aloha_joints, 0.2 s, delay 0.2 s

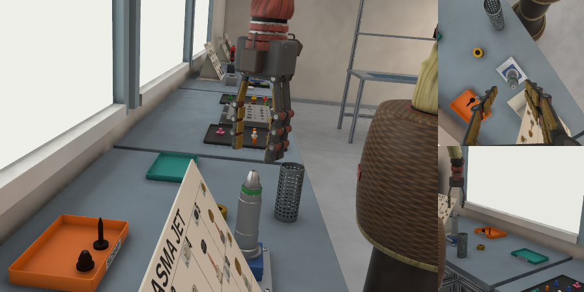R joints -43 13 34 92 0 41 -21, 433 379 256, 0 0 -100, -90 44 0, 67. Torso joints 347. Camera 349 1022 460, 21 -92 -31, -96 -25 8
[-0.751, 0.226, 0.591, 1.601, 0.006, 0.717, -0.370, 0.51, 0.347]

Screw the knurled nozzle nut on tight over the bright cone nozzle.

[-0.585, 0.224, 0.618, 1.628, 0.011, 0.670, -0.832, 0.51, 0.347]
